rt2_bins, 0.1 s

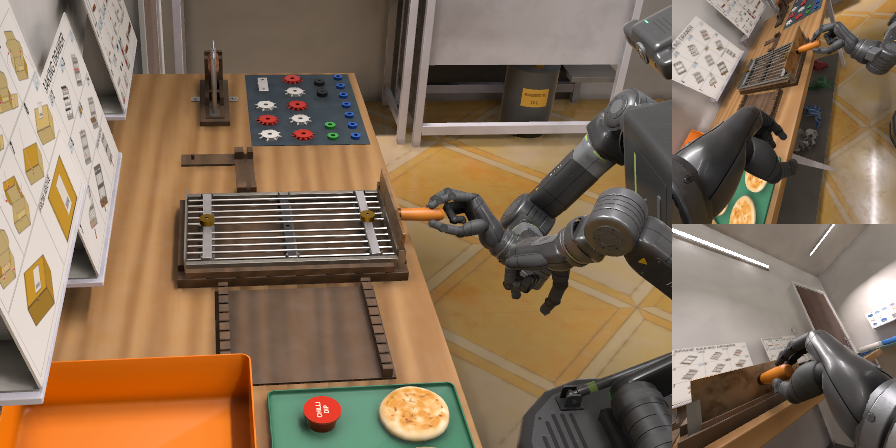R 527 -48 877, 100 1 0, 1 -69 73, 18, tips 15 29 124, 24 61 125, 6 63 125, -10 41 59, -21 41 53. L 470 342 972, 0 0 -100, -64 77 0, 21, tips 15 -21 124, 15 -72 126, 6 -44 74, -10 -40 66, -21 -39 60. Base. Camera 930 1404 1803, -12 -83 -54, -99 11 5

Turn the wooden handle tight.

0 128 128 128 170 128 129 247 128 128 128 128 128 128 128 128 128 128 128 128 128 129 127 128 128 128 128 128 128 197 128 128 128 128 128 128 128 128 128 128 128 128 128 128 128 128 128 128
